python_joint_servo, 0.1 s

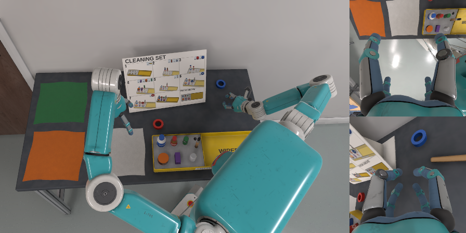R joints -7 80 -43 133 -14 -58 -84, 338 -434 883, 75 -19 -64, -63 9 -77, 36, tips 0 -24 123, 25 0 123, 0 25 123, -25 0 123. L joints 106 45 -61 70 -75 115 -36, 491 174 1302, 0 0 -100, 0 -100 0, 126, tips 0 73 123, 73 0 123, 0 -73 123, -73 0 123. Torso joints 522. Base. Camera 87 436 2167, 27 -41 -87, -75 -66 8
right.servo_j([-0.129, 1.399, -0.751, 2.319, -0.242, -1.014, -1.470])
right.gripper.move(0.036)
right.move_thumb(0.000, -0.024, 0.123)
right.move_index(0.025, 0.000, 0.123)
right.move_middle(0.000, 0.025, 0.123)
right.move_ring(-0.025, 0.000, 0.123)
left.servo_j([1.850, 0.788, -1.071, 1.229, -1.305, 2.005, -0.632])
left.gripper.move(0.126)
left.move_thumb(0.000, 0.073, 0.123)
left.move_index(0.073, 0.000, 0.123)
left.move_middle(0.000, -0.073, 0.123)
left.move_ring(-0.073, 0.000, 0.123)
torso.move(0.522)
base.move(0.000, 0.000, 0.000)

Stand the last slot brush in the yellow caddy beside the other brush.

right.servo_j([-0.109, 1.426, -0.720, 2.321, -0.083, -1.071, -1.429])
